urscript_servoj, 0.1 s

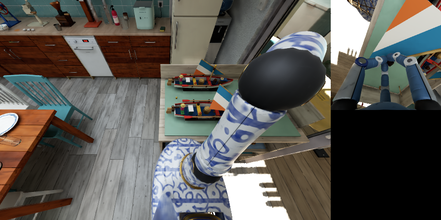R joints -1 10 -47 103 11 73 -47, 361 -243 1141, 0 6 -100, 100 -4 0, 3, tips 0 -5 141, 10 4 144, -12 3 144. Torso joints 583. Base. Head 0 57. Camera 11 151 1594, 55 0 -84, 0 -100 0
servoj([-0.0097, 0.1831, -0.8136, 1.7985, 0.1860, 1.2656, -0.8158])
rq_move(250)
set_thumb([0.000, -0.005, 0.141])
set_index([0.010, 0.004, 0.144])
set_middle([-0.012, 0.003, 0.144])
set_torso([0.583])
set_base([0.000, 0.000, 0.0000])
set_head([-0.0025, 0.9932])

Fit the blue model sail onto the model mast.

servoj([-0.0264, 0.0529, -0.8007, 1.8406, 0.2359, 1.1668, -0.8259])
rq_move(255)
set_thumb([0.000, -0.004, 0.141])
set_index([-0.005, 0.002, 0.136])
set_middle([0.002, 0.002, 0.137])
set_base([0.000, 0.000, -0.0001])
